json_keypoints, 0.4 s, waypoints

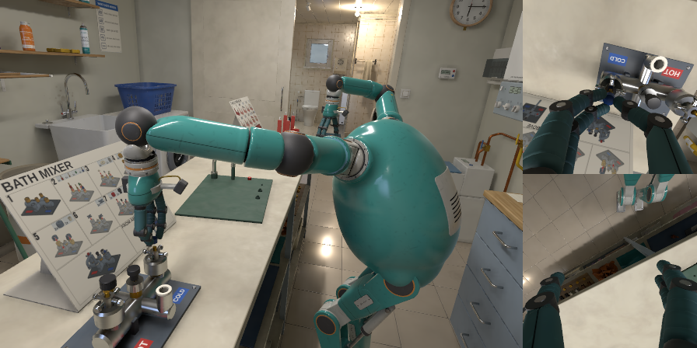R 345 -239 201, 0 -1 -100, 4 100 -1, 126, tips 0 -75 146, 12 74 147, -12 74 147. L 231 754 150, 3 -7 -100, -57 81 -8, 6, tips 0 13 145, 12 -12 146, -12 -7 146. Base. Camera -308 1083 501, 58 -75 -33, -78 -63 5
{"right": {"points": [344.5, -237.2, 321.2, 342.1, -311.6, 202.1, 347.4, -165.6, 200.3], "thumb": [0.0, -74.9, 145.6], "index": [11.5, 73.6, 146.7], "middle": [-11.5, 73.6, 146.7]}, "left": {"points": [227.9, 763.4, 269.7, 224.1, 764.9, 149.1, 238.9, 743.9, 151.1], "thumb": [0.0, 13.2, 145.2], "index": [11.5, -12.3, 146.2], "middle": [-11.5, -7.1, 146.0]}, "base": [0.0, 0.0, 0.000]}

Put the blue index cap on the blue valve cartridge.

{"left": {"points": [226.7, 763.0, 255.5, 224.7, 762.3, 135.1, 236.2, 745.9, 136.7], "thumb": [0.0, 6.1, 142.6], "index": [11.5, -4.5, 143.2], "middle": [-11.5, -4.1, 145.0]}, "base": [0.0, 0.1, 0.000]}
